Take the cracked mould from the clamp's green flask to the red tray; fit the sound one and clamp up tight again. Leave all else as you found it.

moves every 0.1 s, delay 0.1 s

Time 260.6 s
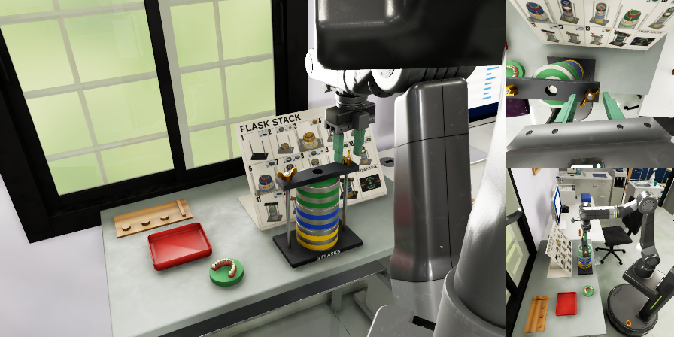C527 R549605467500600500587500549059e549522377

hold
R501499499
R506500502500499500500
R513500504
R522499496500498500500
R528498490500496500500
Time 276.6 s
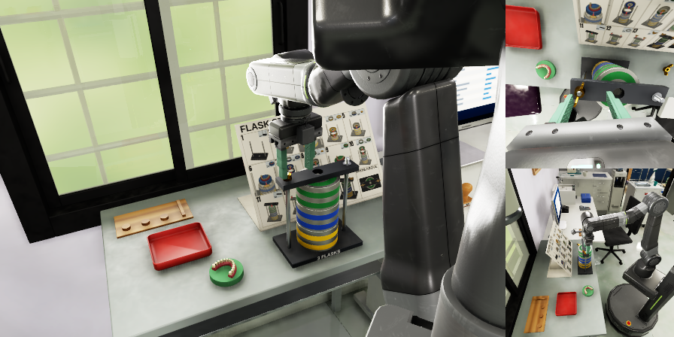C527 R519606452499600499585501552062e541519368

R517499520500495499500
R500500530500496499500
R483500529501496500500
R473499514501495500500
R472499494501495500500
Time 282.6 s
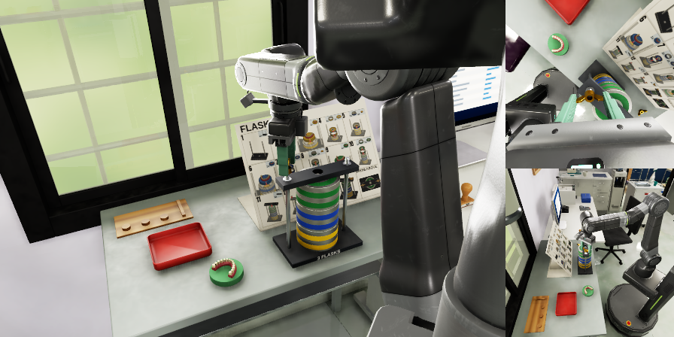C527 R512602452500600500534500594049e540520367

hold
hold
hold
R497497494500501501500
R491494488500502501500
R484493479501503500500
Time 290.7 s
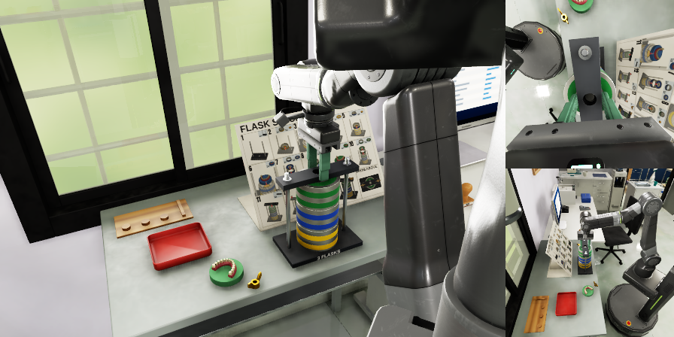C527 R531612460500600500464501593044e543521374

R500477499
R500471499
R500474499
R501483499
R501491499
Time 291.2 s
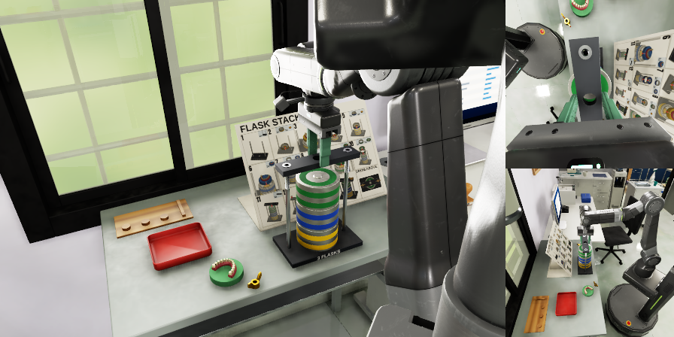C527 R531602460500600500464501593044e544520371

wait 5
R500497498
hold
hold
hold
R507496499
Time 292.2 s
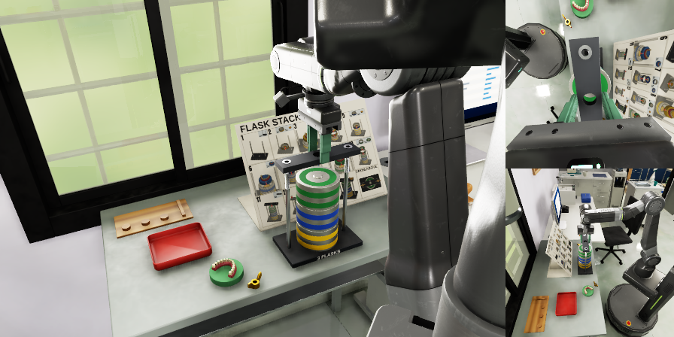C527 R531600460500600500464501593044e544520371

R516496501501500501500
R528497502
R537497503500500500500
R544497505
R548497506
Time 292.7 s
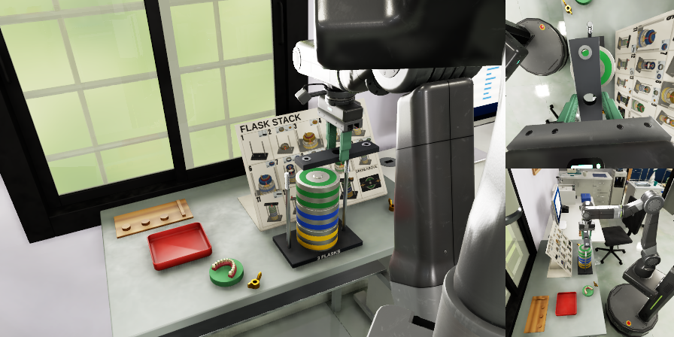C527 R544600462500600500464500593044e548520371

R550497506
R551497505
R550501505
R547506505
R537521504
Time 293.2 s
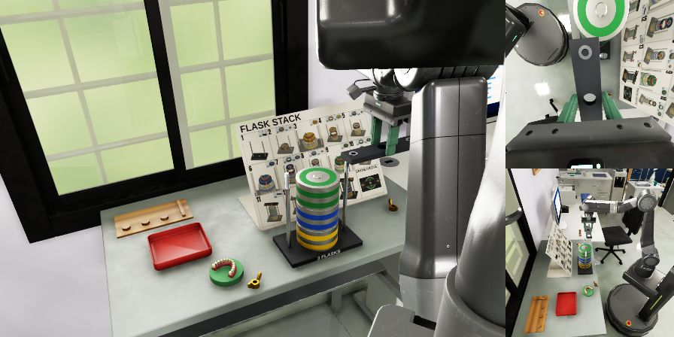C527 R572602466499600500464500593044e555521376

R526535502
R515544500
R509546500
R506547500
R505547499
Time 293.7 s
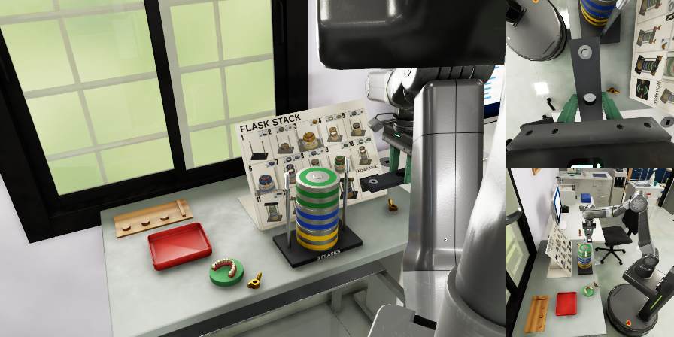C527 R583625468500600500464500593044e560526386

R505547499
R505546499
R504542499
R503537499
R502530499
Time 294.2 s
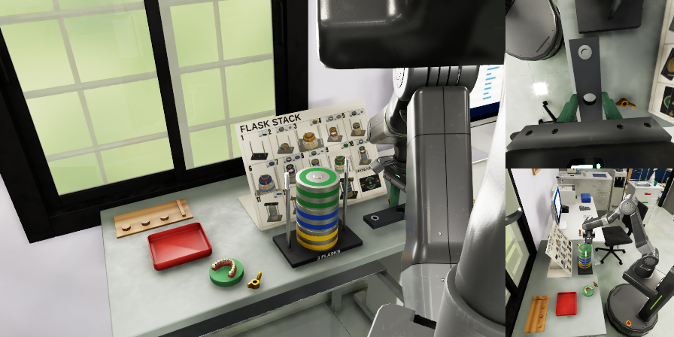C527 R586651468500600500464500593044e563534399

R501522499
R500513499
R500509499500500500518
R500504498
R500500499
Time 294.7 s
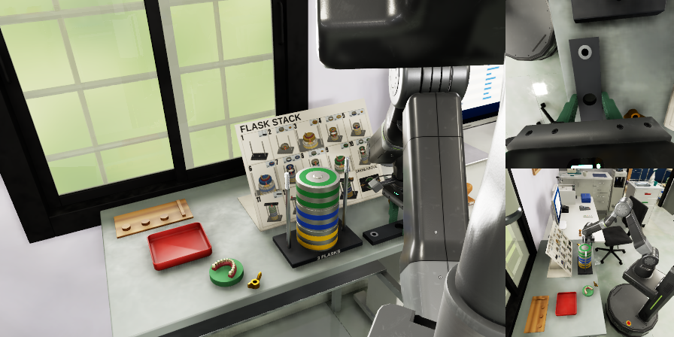C527 R587662468500600500464500593044e564539406

hold
hold
hold
hold
R498490498
R494479498
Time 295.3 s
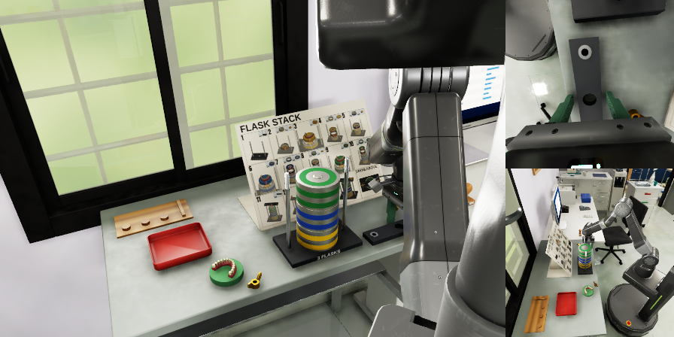C527 R587662468500600500464500593062e564539406

R487466497
R480458496
R477453495
R476452496
R475452496
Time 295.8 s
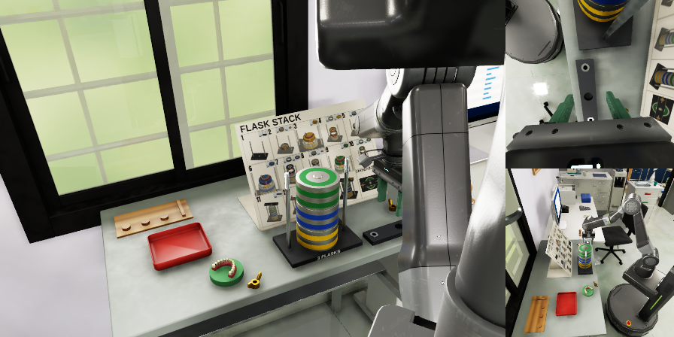C527 R577641467500600500464500593062e559531394

R475453495500500500540
R475453495500500500540
R475452495500500501540
R475452496500500501540
R474455495500500500540
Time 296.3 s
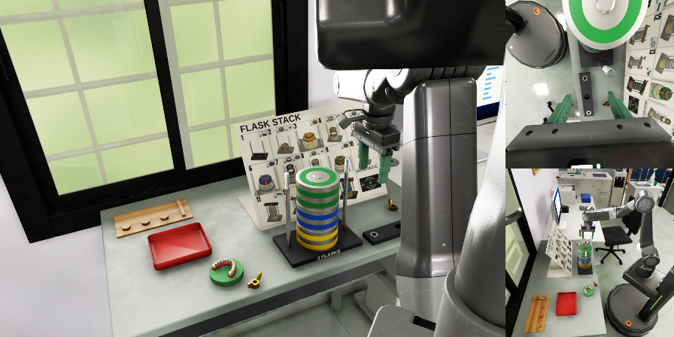C527 R563614465500600500464500593078e553523380

R467467494500500500521
R460481493
R457496493
R459505493
R465508494
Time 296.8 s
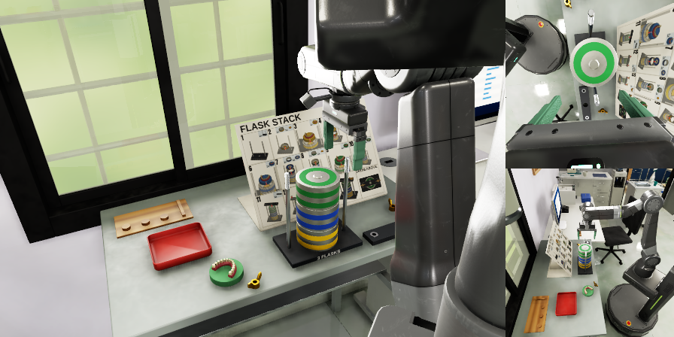C527 R543603461500600501464500593110e548520372

R472506495
R481504496
R488502497
hold
R499500499
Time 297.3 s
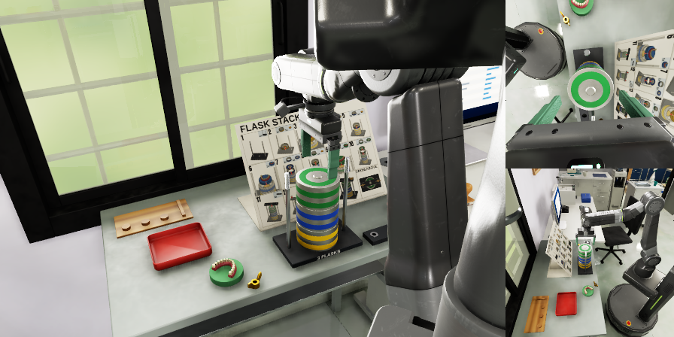C527 R531606459500600500464500593110e544520371

hold
hold
hold
R501508500
R501518501
R501525501
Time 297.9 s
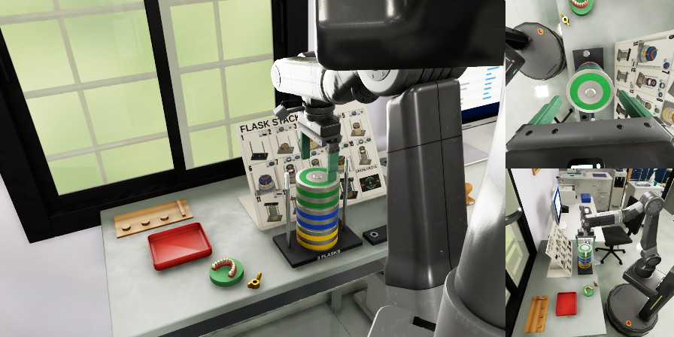C527 R530609460500600500464500593110e544520372

R501526499
R501520499
R501512499500500500478
R501506499
hold
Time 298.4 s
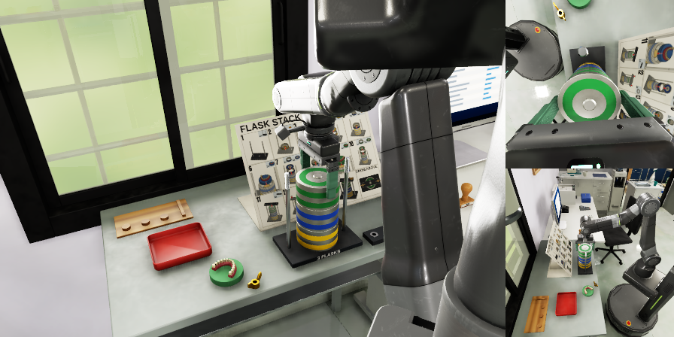C527 R531620460500600500464500593109e542522376

hold
R500501499
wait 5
R500500499
R500495499
R500488499
R501480499
R501476498
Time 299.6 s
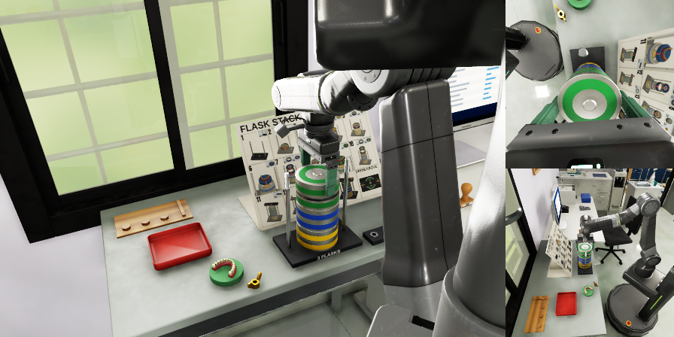C527 R530617460500600500464500593104e543522376

R501478499
R500485499
R500492499
hold
R501498499
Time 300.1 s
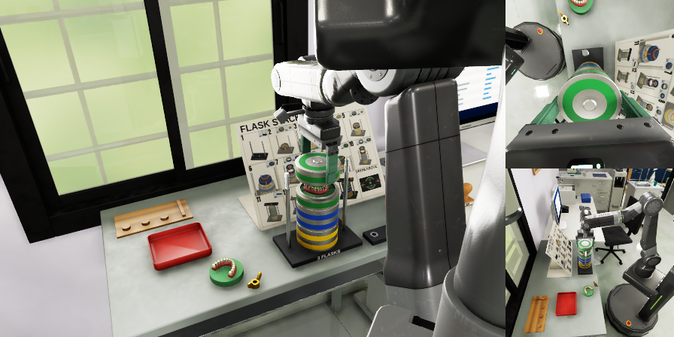C527 R531609460500600500464500593104e544521373

hold
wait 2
R499491499
R496482499
R487474500500499500500
R475471501500497500500
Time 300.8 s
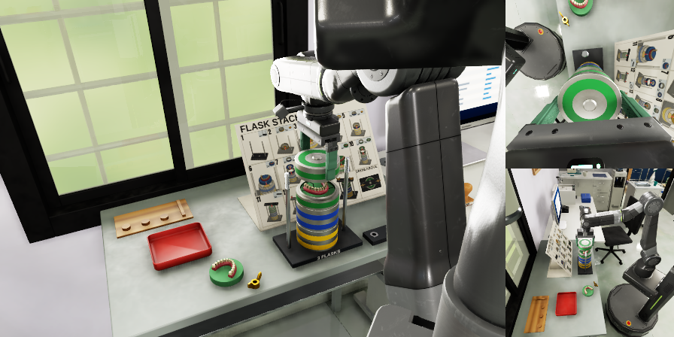C527 R530606460500600500464500593104e544521372

R461478502500496500500
R452488502500496500500
R449499503500496501500
R450508503500496501500
R456522502500495500500
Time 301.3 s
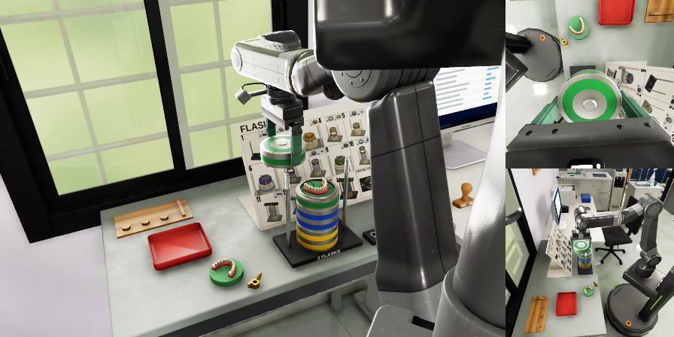C527 R508598461500600500458500591104e536523374

R464534501500494500500
R476543501500495501500
R485548501500496501500
R489551500500496501500
R490551499501496500500
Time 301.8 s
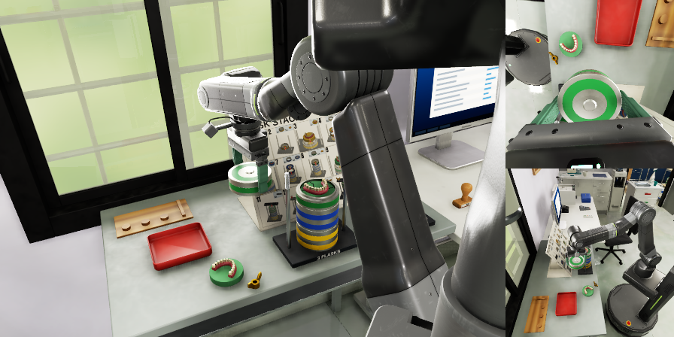C527 R490618462500600499449501586104e525529382

R491551499501496500500
R491550500500496500500
R491547500500496500500
R493543499500497500500
R496534499500498501500
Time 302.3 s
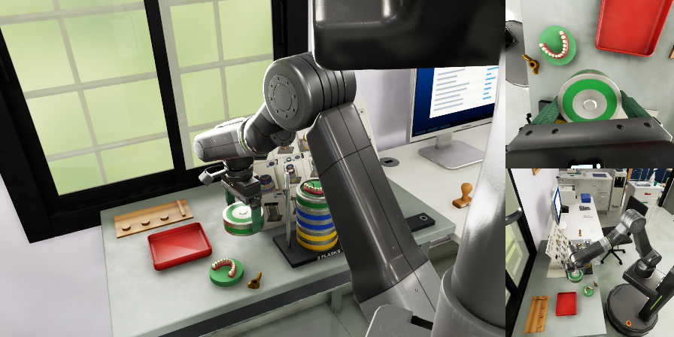C527 R484647463500600500443501582104e516538391

R498526499500498501500
R499517499
R500511499501500500510
R501505499
R500500500500500500500
